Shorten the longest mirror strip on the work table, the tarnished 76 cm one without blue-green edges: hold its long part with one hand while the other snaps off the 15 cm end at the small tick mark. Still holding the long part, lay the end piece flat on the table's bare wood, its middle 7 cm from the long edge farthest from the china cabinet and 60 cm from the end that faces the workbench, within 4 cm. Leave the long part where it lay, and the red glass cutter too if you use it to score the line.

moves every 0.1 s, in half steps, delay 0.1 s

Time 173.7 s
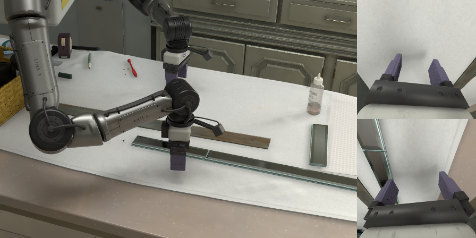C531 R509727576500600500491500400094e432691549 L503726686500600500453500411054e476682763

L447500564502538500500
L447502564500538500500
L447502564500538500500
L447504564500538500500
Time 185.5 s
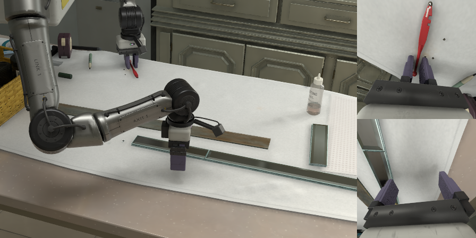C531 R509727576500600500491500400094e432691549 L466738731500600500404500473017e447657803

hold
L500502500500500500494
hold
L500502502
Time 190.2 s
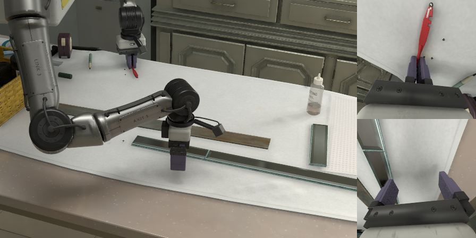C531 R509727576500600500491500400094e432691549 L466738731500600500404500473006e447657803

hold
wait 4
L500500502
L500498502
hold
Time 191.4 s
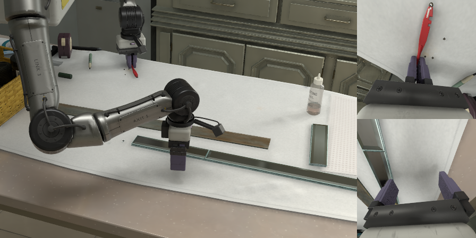C531 R509727576500600500491500400094e432691549 L466737732500600500404500473006e447657803

L500494500
L500494500
hold
hold
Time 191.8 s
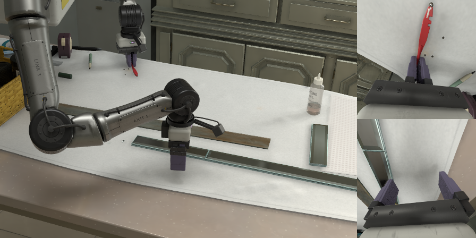C531 R509727576500600500491500400094e432691549 L466736732500600500404500473006e447656804

hold
R500500500500490500486 L509488496505506497500
R498500500500480500500 L518474492508512490500
R498498498500470500500 L529462482514518485500
R498498498500464500500 L535458473517522481500
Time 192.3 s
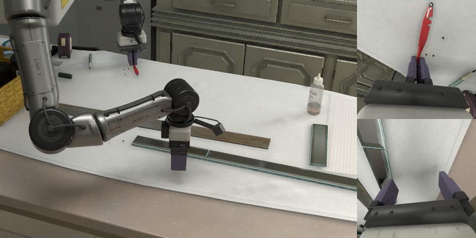C531 R508727576500600500501500400088e432690547 L469732731505600504403506478006e449658802

R498500498500462500500 L541458464519524480500
R499498496500462500500 L542460460519524478500
R498498498500460500500 L543462456519524478500
R498498498500460500500 L543464454519524478500
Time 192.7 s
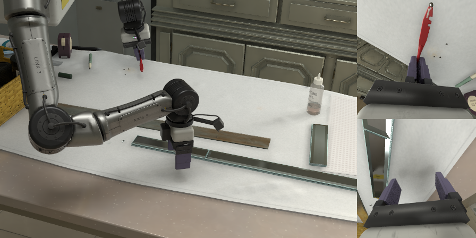C531 R508727575500600500526500403080e433687545 L476724724519597514402520495006e455663797

R498500500500462500500 L544468452519526478500
R498500498500462500500 L542472452519526478500
R498500500500462500500 L542472452519524478500e556524441
R498500498500462500500 L542472450519524478500
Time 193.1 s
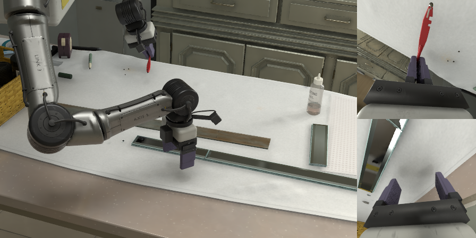C531 R508727575500600500556500417080e433683541 L486717713541588523409537520006e469672782

R498498498500462500500 L544474448519524478500
R498498498502462500500 L540476448519524480500
R498500500502464500500 L536480449518524482500e556496441
R498500498500468500500 L533482452516522483500e591452434
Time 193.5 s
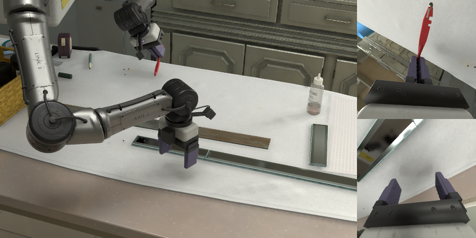C531 R507727575500600500577500436080e434680538 L495711702558577526421546541006e480674769

R498500500500470500500 L535482455514520483500e621410419
R500498500500466500500 L540480452517522481500e621396400
R500498498500462500500 L540480448519524480500e595408394
R497498495500462500500 L539480443519524480500e568424398
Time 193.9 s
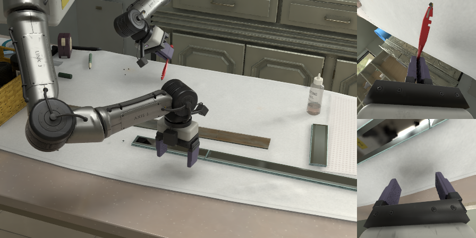C531 R507726575500600500590500457080e435678536 L503707691572565524436550559006e504655750

R497500497500462500500 L538482441519524480500e545444408
R496500499500462500500 L538484441519524480500e531460419
R498500498500462500500 L538486441519524480500
R498500498500460500500 L536486438519526480500
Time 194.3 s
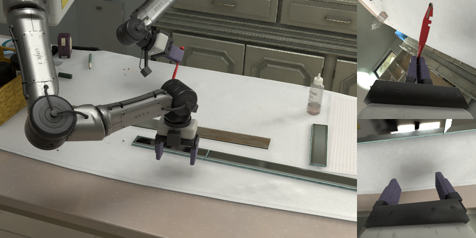C531 R506726574500600500599500484080e435675534 L512704679585549518456548576006e511645732

R498500498500460500500 L536486438519526478500
R498498500502462500500 L536488438519524478500
R498498500502462500500 L534490438519524480500
R498498498500462498500 L535492436519526480500
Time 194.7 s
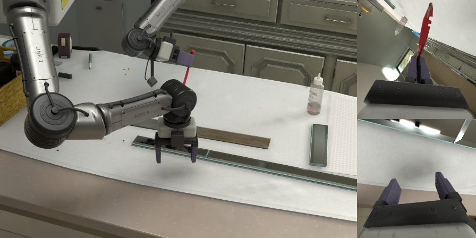C531 R506726574500600500600500510080e436673532 L519701668593534509476543587006e513642721

R497500497500462500500 L535492436519526478500
R497500497500462500500 L535494436519526480500e496498462
R498500498500462500500 L533498436519526480500e494518482
R498500500500462500500 L532502440519524480500e492526488
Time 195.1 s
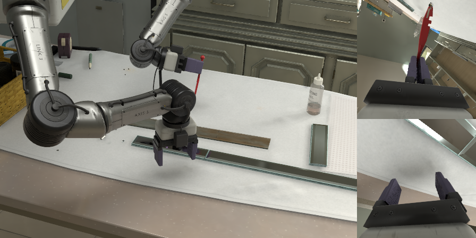C531 R506726573500600500593500538080e436671531 L526700654598519494499531595006e513638710

R498500500500460500500 L531504437519524478500e490530488
R498498498500460500500 L531506435519526478500e490530490
R498498498500462500500 L531512437514522483500e487536493
R498498498500462500500 L529520443508514490500e482550496
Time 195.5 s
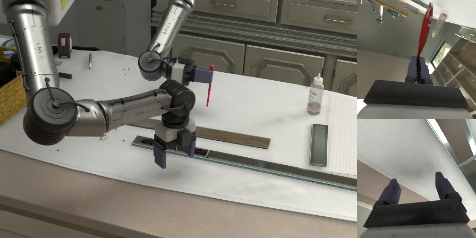C531 R505726573500600500578500563080e437669529 L533700640598505478521515597006e511644707

R498500500500462500500 L526528450e479558495
R496500499500462500500 L520532464e479550491
R496500499500464500500 L514530476e482536490
R498498498500470500500 L509526488e485528495
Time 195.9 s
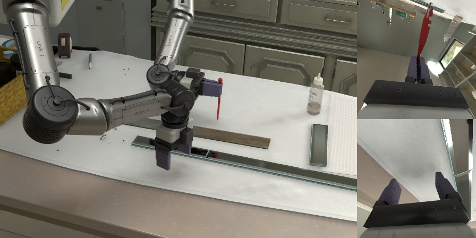C531 R504726572500600500554500584080e437666528 L539706629596501473527510596006e506656705

R500500498500480500500 L505518495e490522500
L502508498
hold
hold
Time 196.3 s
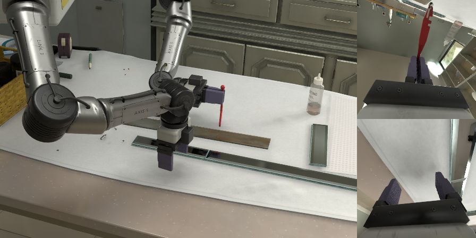C531 R504726572500600500543500590080e437665528 L540709627596502473527511596006e505659704

L499510504
L500518508
L498516508
hold
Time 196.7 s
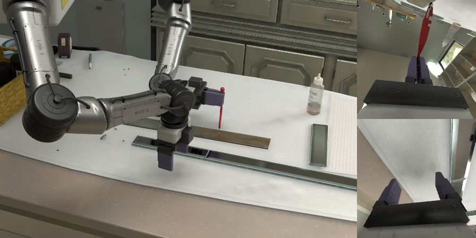C531 R504726572500600500543500590080e437665528 L540712628596502473527511596006e504660705

hold
hold
L500502498
L500506500
L500510500
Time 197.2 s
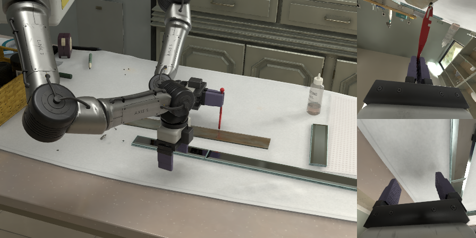C531 R504726572500600500544500590080e437665528 L540712628596502473527511596006e504661705

L500512500
L498512500502500500490
L498508502
hold
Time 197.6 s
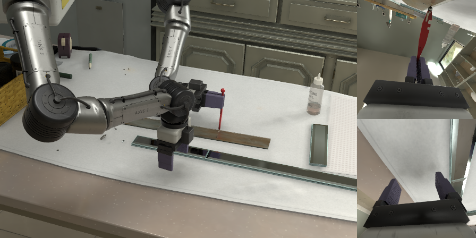C531 R505726572500600500544500590080e437665528 L540713628596501473527511596006e504662704

L500504502500500502500
hold
hold
hold
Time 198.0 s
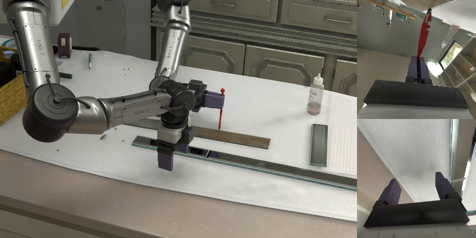C531 R505726572500600500544500590080e437665528 L540713628596501472527511596005e504662704

hold
L499508504
L499510506
L498512508
hold
L499512506
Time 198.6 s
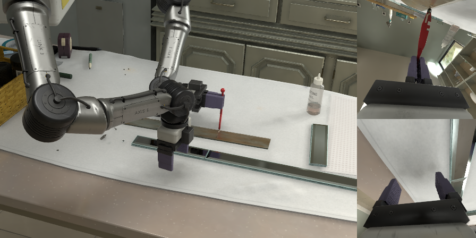C531 R505726572500600500544500590080e437665528 L540714629596501472528512595005e503662705

R498500502 L499514506
hold
hold
hold
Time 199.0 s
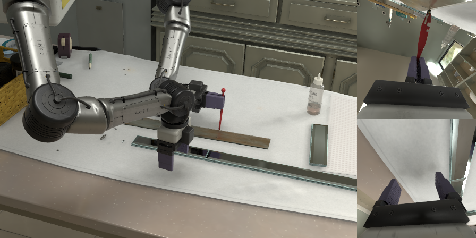C531 R505726572500600500544500590080e437665528 L541714629596500472528512595005e503662705

L499502504502500500500
L499502506503500503500
hold
hold
